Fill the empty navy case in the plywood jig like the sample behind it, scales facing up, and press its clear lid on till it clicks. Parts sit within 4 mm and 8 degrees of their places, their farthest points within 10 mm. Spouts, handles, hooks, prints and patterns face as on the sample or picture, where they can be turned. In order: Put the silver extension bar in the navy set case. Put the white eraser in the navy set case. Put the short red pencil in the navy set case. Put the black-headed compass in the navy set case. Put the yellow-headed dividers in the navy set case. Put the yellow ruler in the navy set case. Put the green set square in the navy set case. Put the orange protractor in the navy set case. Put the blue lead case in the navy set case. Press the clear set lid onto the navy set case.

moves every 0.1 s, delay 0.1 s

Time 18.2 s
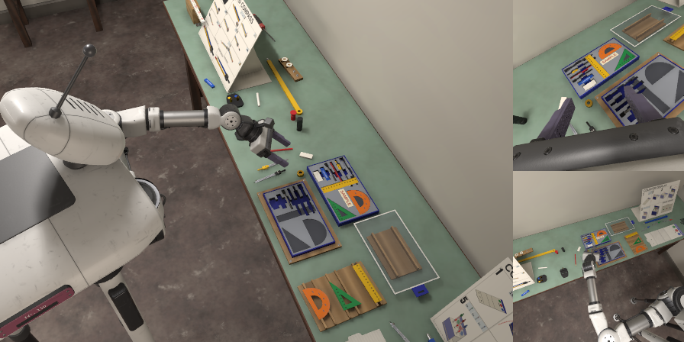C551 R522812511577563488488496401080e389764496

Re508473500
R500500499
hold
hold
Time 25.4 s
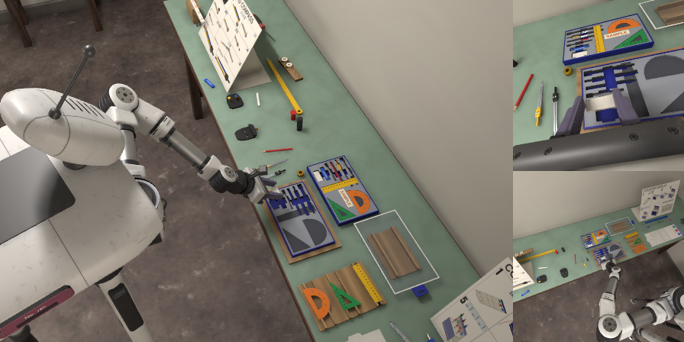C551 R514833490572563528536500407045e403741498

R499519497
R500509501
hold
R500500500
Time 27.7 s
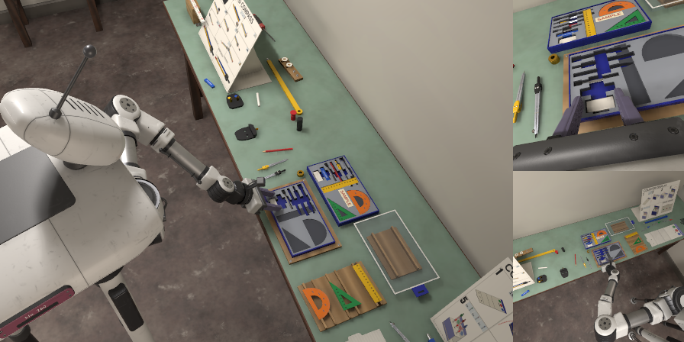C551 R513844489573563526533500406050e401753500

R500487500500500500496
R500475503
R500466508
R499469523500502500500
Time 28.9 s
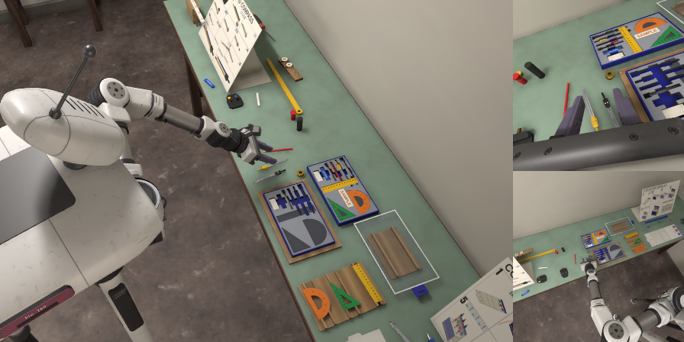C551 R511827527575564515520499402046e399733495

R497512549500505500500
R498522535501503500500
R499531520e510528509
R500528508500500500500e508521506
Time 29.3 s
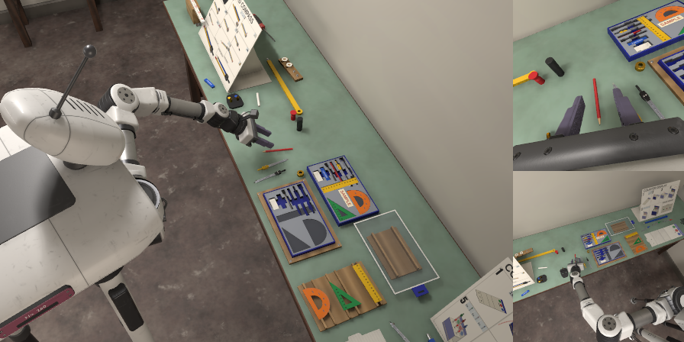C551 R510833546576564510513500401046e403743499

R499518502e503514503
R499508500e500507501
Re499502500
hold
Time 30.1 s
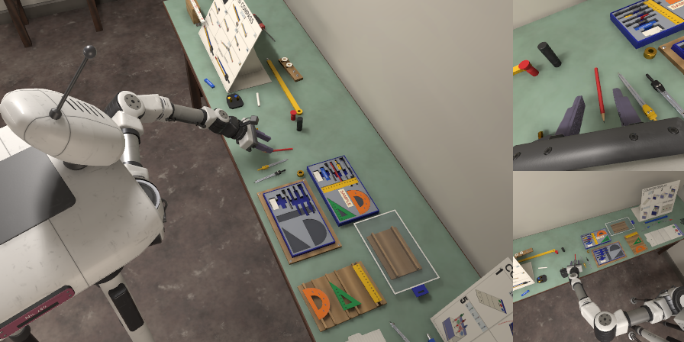C551 R510841548576564509512500401046e405750500

R521509503501501500500
R519510502
R513509501
R506508501
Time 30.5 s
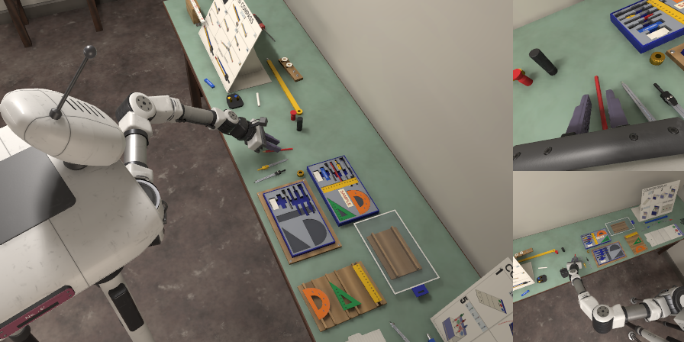C551 R518845549576565508511500401025e412754502

R502507500
R500504500
R500501500
hold
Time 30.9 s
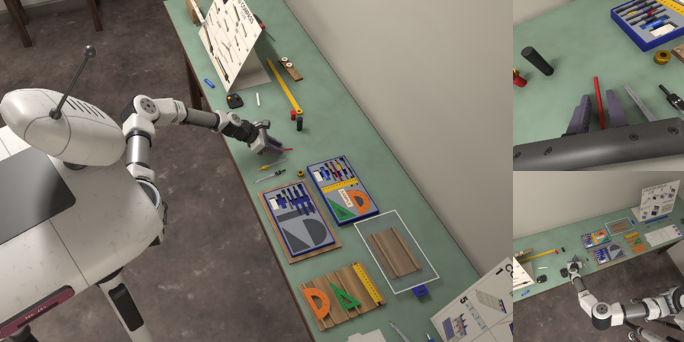C551 R519847549576565509511500401025e414756503

R499500501500500500482
hold
R500500500
hold
hold
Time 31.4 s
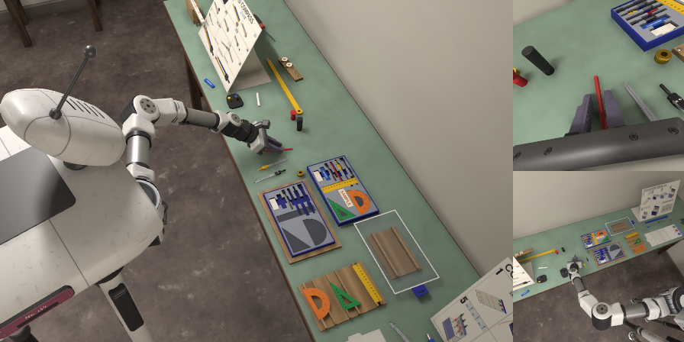C551 R519847550576565509511501401012e414756503

hold
hold
R500500500500500500497
hold
hold
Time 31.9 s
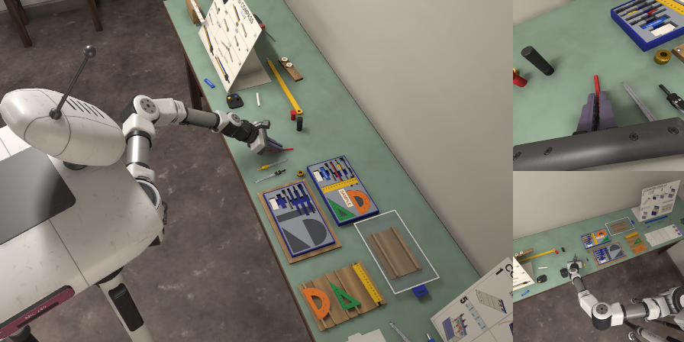C551 R519847550576565509511501401005e414756503

R500494500
R500486500
R500472499500499500500
R501463496500496500500
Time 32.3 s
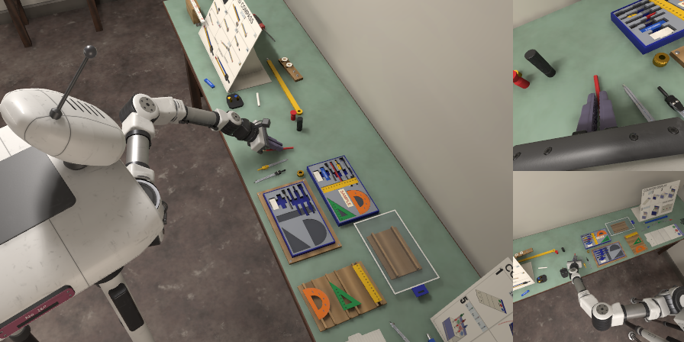C551 R519845550576565509511501401006e414754502

R503462491500490500500
R505470484500485500500
R506482480499482500500
R505492479499481500500
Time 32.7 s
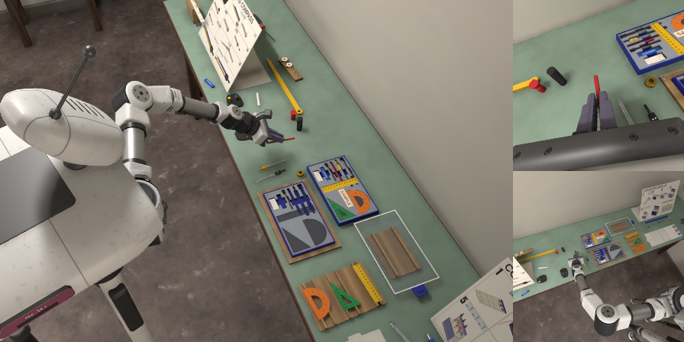C551 R520830546574564519524501403006e412739499

R505498479500481500500
R505499480500481500500e510491498
R505498480500481500500e507501501
R504498480500481501500e503510504
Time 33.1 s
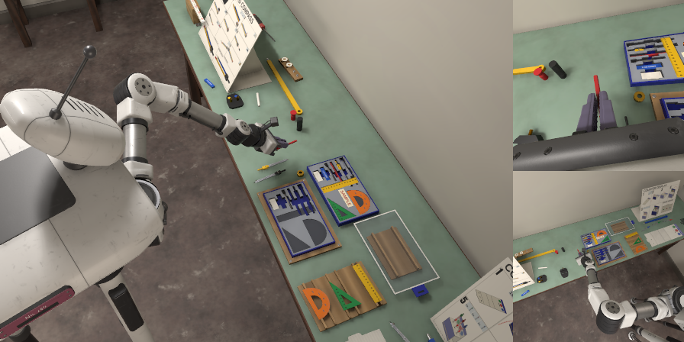C551 R523828537566564538550500414006e416731497

R503499479500481501500e502519507
R503500479500481500500e504527509
R503500480501481500500e508529509
R503500480501481501500e520520506
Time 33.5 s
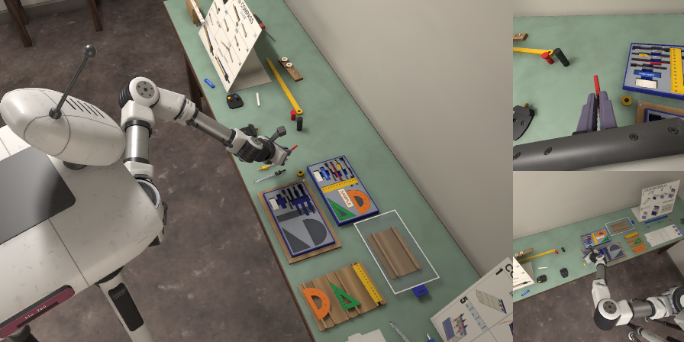C551 R524827528553565555572499431006e418738500

R503500480500481501500
R503500480500481500500
R502500480500481500500
R502501479501480501500
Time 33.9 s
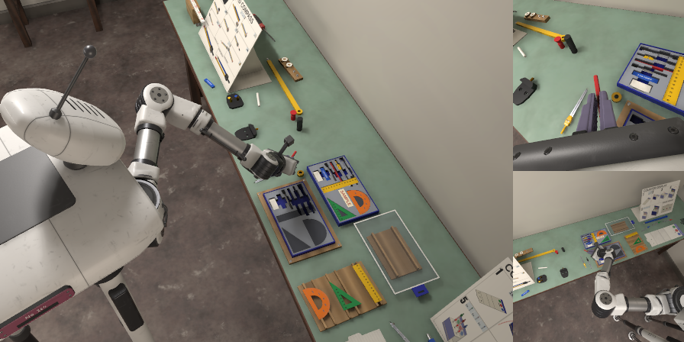C551 R525827519535565568589500454006e428745502

R502501479501480501500
R502501479500481500500
R501501480500481500500e536506493
R501502480500481500500e537507491
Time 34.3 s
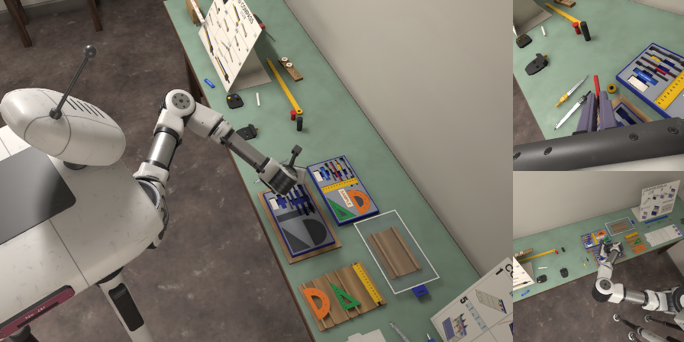C551 R526827510515565575598500481006e443751501

R502502480501481500500e534511491
R501503479500481500500e535506488
R501503479500481500500e536497485
R501506480500481500500e537493482
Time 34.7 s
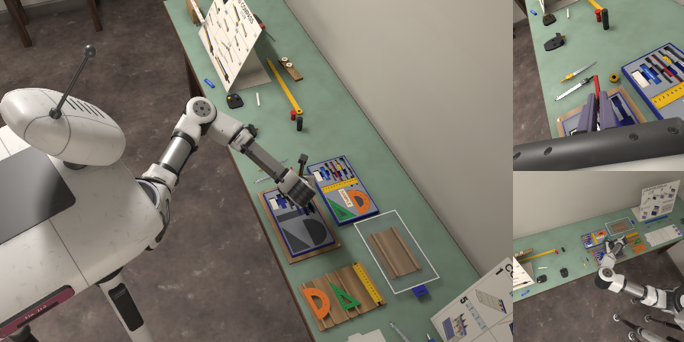C551 R527828501494565576600499509006e458754497

R500517483500484500500e535495481
R500527487500488500500e528507485
R500526493500494500500e516513492
R500519497500498500500
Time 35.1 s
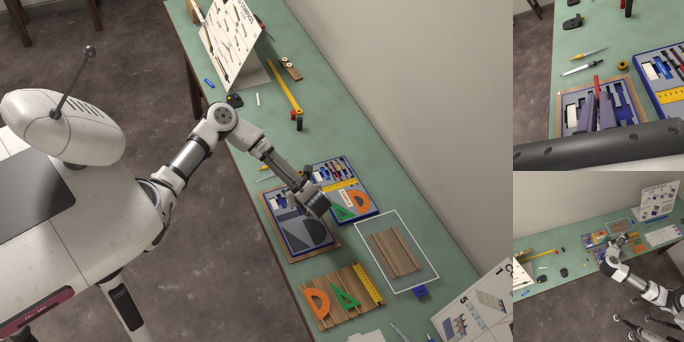C551 R527835494476564573595499532006e472753490

R500509500
hold
hold
hold
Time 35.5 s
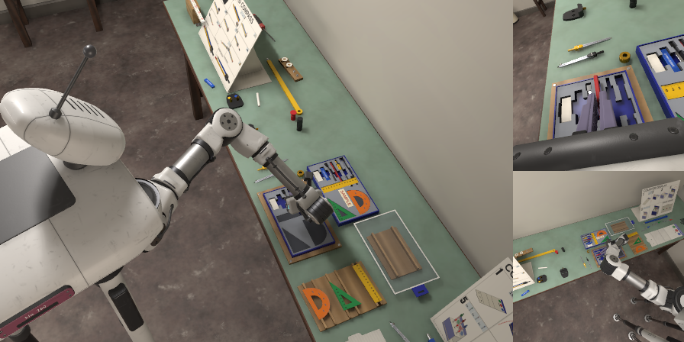C551 R527840493475564572594499534006e474756489

R500505499
R501509498
R501510499
R500508500
R500505500
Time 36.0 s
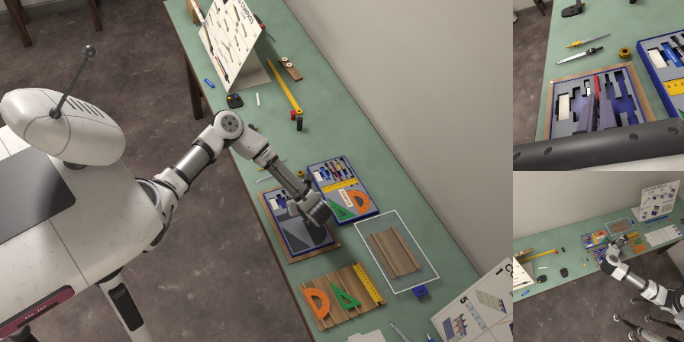C551 R527843493475564572594499534006e474758489

hold
hold
hold
R500500500500499500507
hold
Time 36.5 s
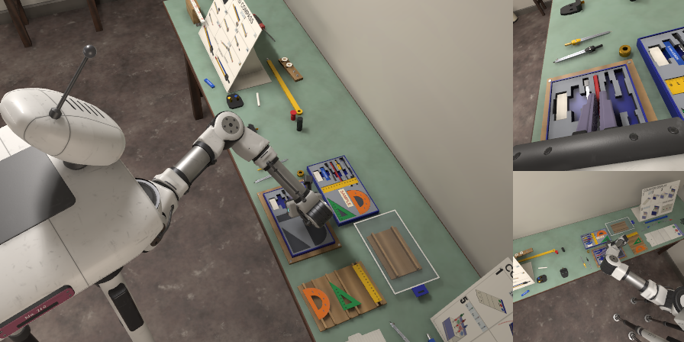C551 R527844493475564572594499534006e475759489

hold
hold
hold
hold
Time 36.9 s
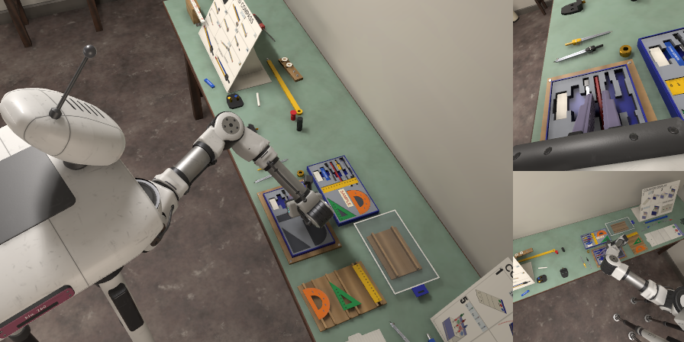C551 R527844493474564572594499534013e475759489

R500496500
R500490500
R499481501500502500533
R497470503500504500500e490476504
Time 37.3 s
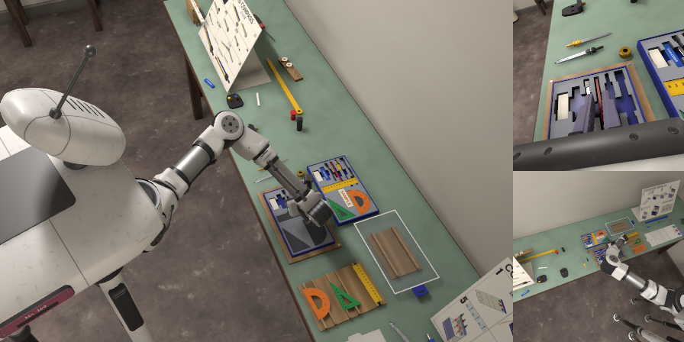C551 R527842493474564572594499534013e474758489

R495469506500508500500e484470506
R492479509500514501500
R490491512501518501500
R490496513501519500500
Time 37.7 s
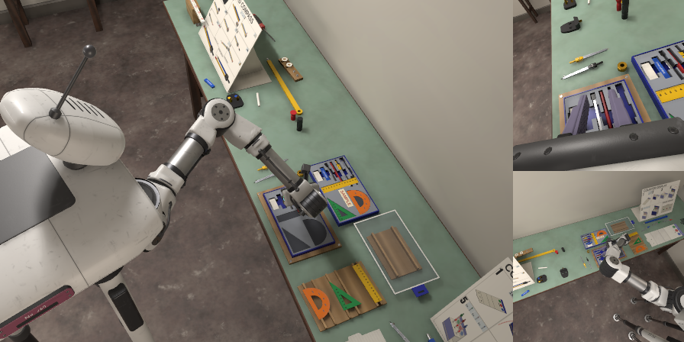C551 R525831495483564575598500522039e468748492

R490497512501519500500
R489498511501519500500
R489499510501519500500e465495511
R489499510501518500500e455507516
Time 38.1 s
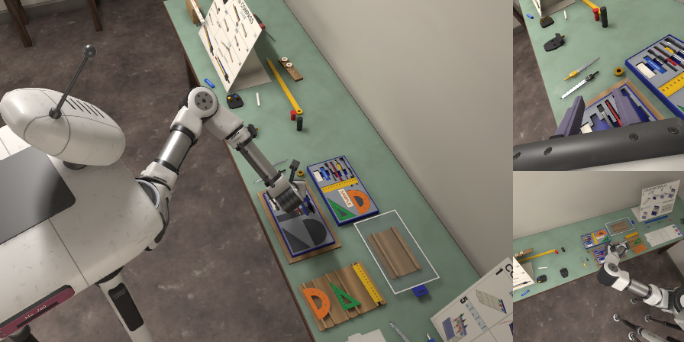C551 R521830500505563578600500494046e456740495

R489499511501518500500e455506513
R489499511501519499500e455498508
R489500510501519499500e453501506
R489501510501519499500e451503504
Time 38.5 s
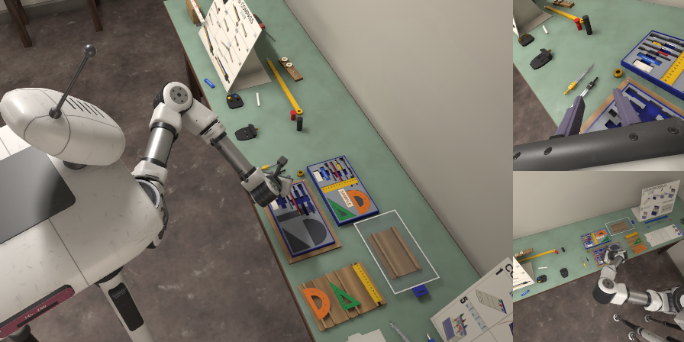C551 R516829504526561574594500467046e437741500

R489501509501519499500e447507502
R488501509501519499500e448503498
R488501509501519498500e453497494
R488502509501519499500e451500492
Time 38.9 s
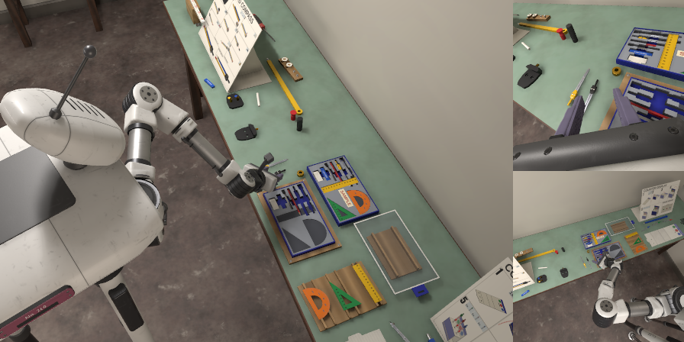C551 R511830509546560565581500442046e416743501

R488503508500519499500e450506490
R488503508500519498500
R488509507501517498500
R490520506501514499500
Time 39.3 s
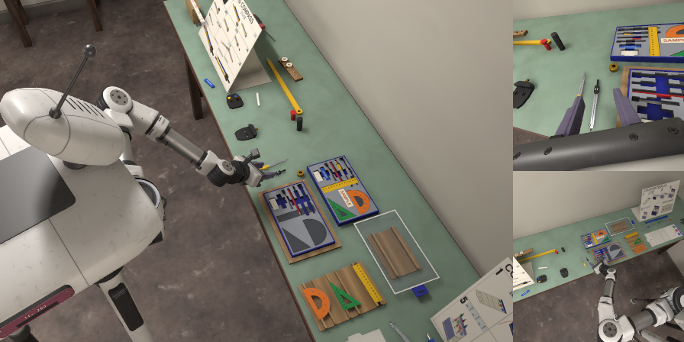C551 R506831512564558550562500422046e396743497

R494525504500510500500
R497521502
R499513500
hold
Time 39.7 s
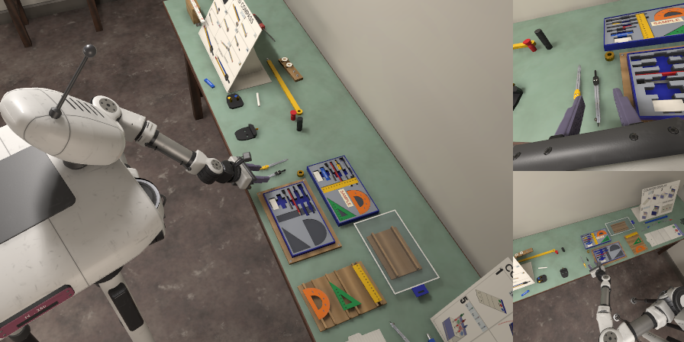C551 R503840514571558541550500413046e389751495

R500501500
hold
hold
R503502503500501500482
R507504506500502500500
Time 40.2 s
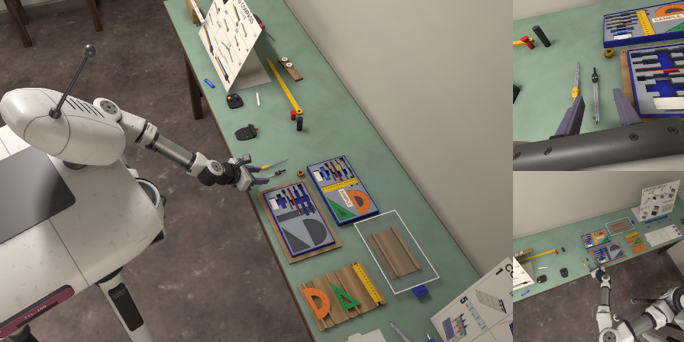C551 R503841514571558541550500413046e389752495

R512506510500504500500
R515508513500505499500
R514509512500504499500
R510509509500502500500
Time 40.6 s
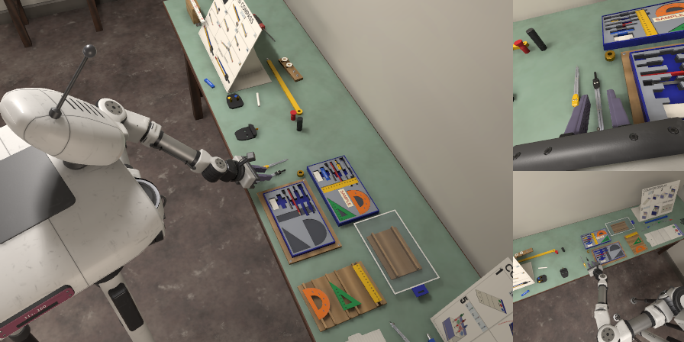C551 R507843518573557537545500411028e392754497

R505508504
R501507501500501500500
R500504500
hold
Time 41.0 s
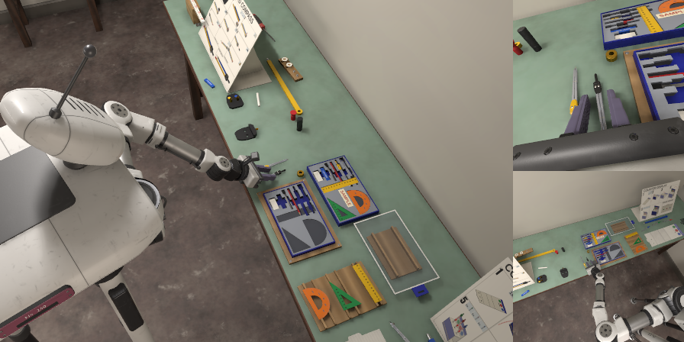C551 R510847520574557535543500410028e394758498

R500500500
R500500500500500500480
hold
hold
hold
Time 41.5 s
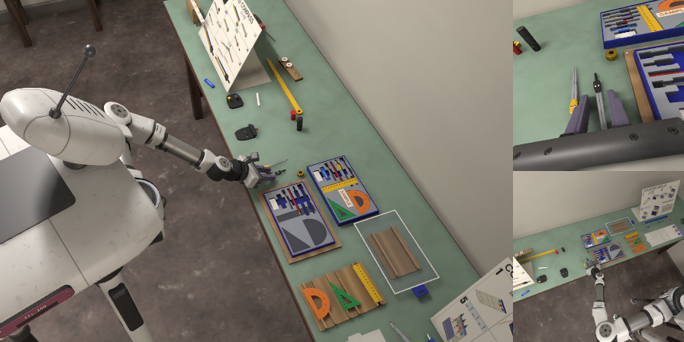C551 R510847520574557535543500410028e394758498

hold
hold
hold
hold
R499495500
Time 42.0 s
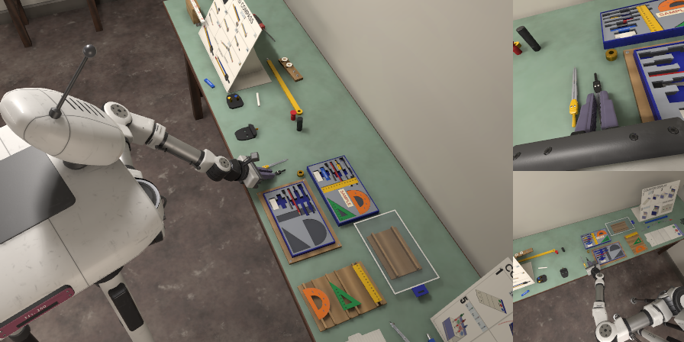C551 R510847520574557535543500410009e394758498

R499487500
R500475500
R502466499
R507462490500505500500
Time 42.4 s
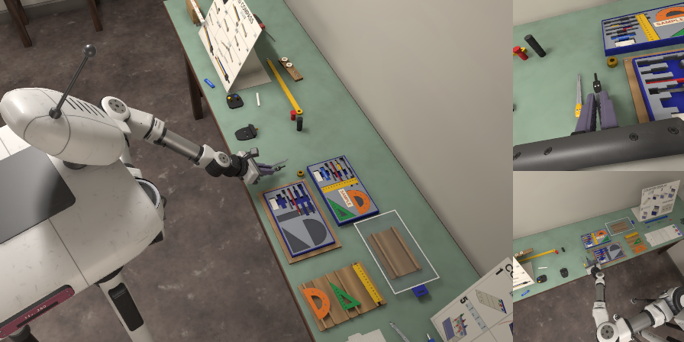C551 R510840520574557535543500410009e394753498

R512465480500511500500
R517476473500515501500
R520487469499517501500
R521493467499518500500
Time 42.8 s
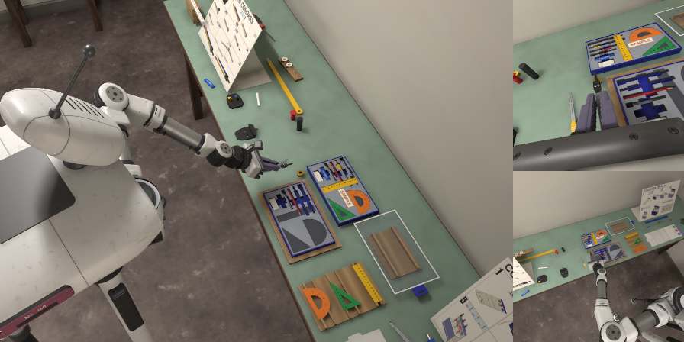C551 R515827511578558522527500404009e397739496

R521494467500518500500
R520494467500518500500
R521494466500518500500
R520494466500518500500
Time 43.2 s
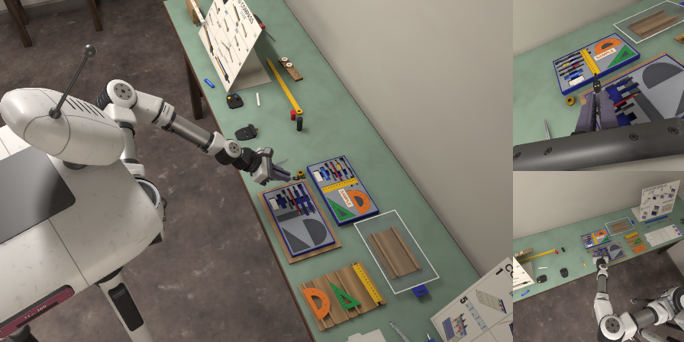C551 R524825497581558501501500400009e403737497

R520494466500518501500
R520494467500518501500
R520494468500518500500
R518494470500516500500
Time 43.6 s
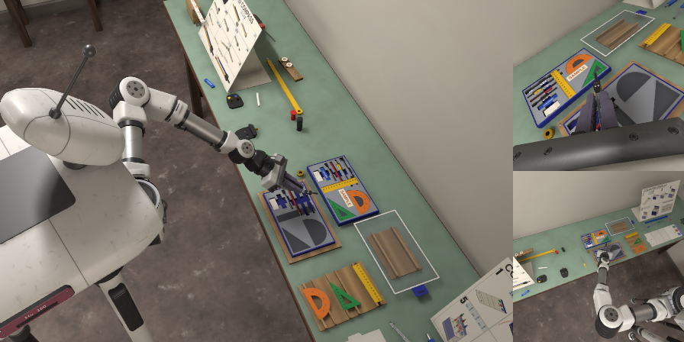C551 R533822482578559480475500403009e411736498

R515495475500514500500
R510496482500510500500
R506498489500506500500
R503499495
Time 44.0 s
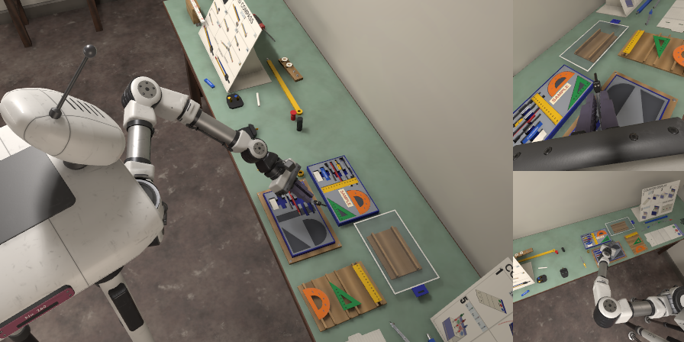C551 R539820473573559466458500409009e419736500

hold
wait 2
B500501499
B500505497
B500510495
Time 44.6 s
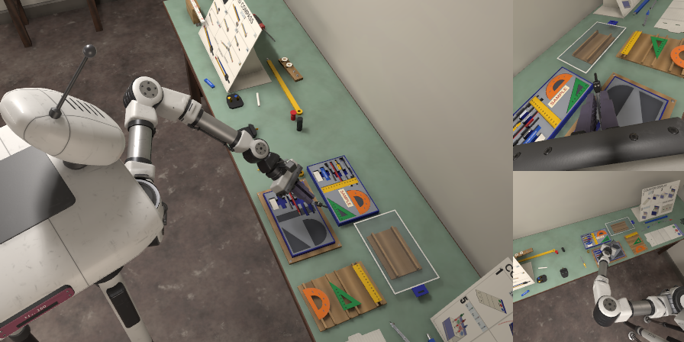C551 R539820472572559465456500410009e420737500

B500515492
B501520489
B501524486
B501529484
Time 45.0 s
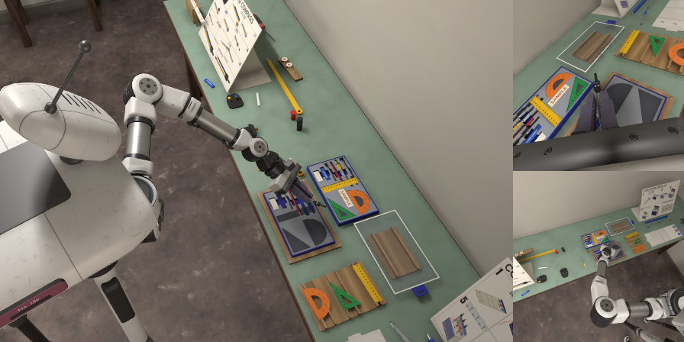C551 R538820473572559464455500411009e420737504

B501532482
B501536480
B501538479
B501541478
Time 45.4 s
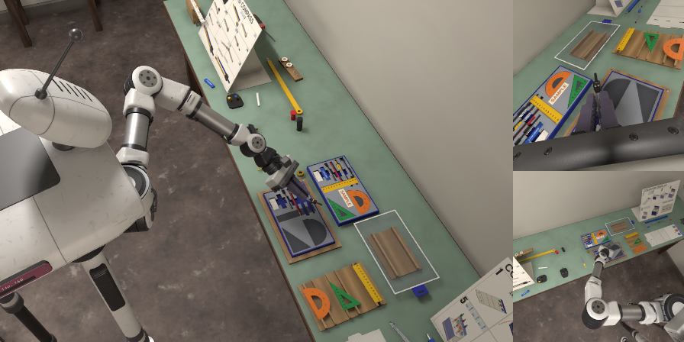C551 R535820476570559460450500413009e419737512

B502542477
B502543476
B502543475
B501543475
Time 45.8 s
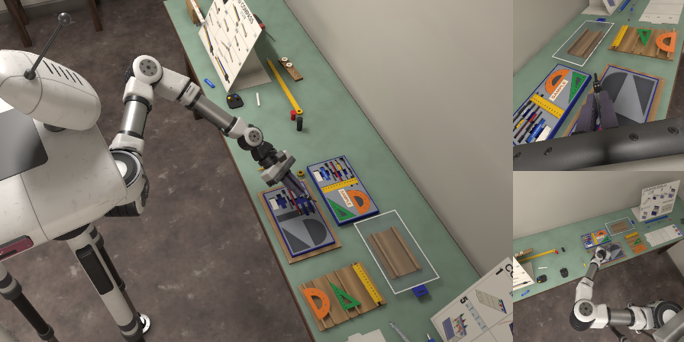C551 R531820480567559455444500417009e418736524

B501543476
B501541478
B502539479
B502536480
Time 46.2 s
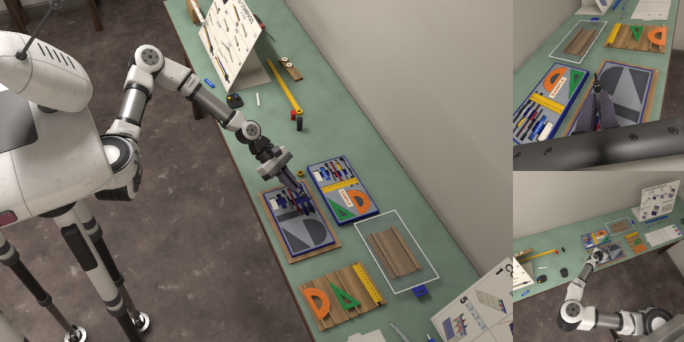C551 R528820483563559450438500421009e418737536

B501532481
B500528484
B500525486
B501521489
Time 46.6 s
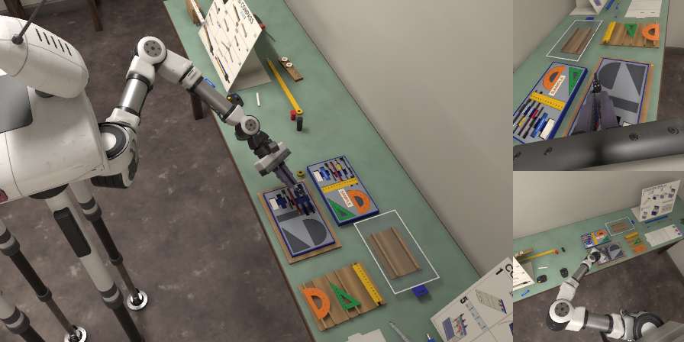C551 R526820486561559447434500425009e418737545

B501516491
B500510494
B500505497
hold
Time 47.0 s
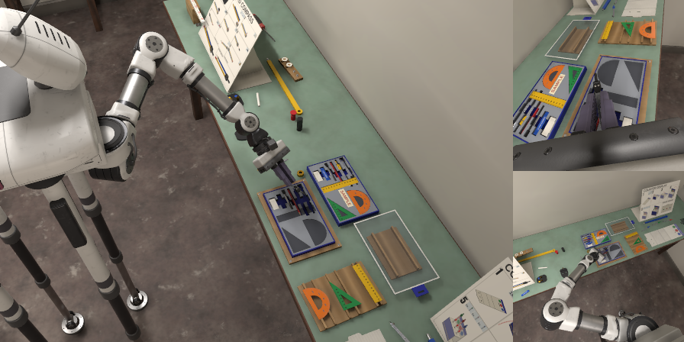C551 R524820488559559445432500427009e419737550

hold
hold
hold
R500500500
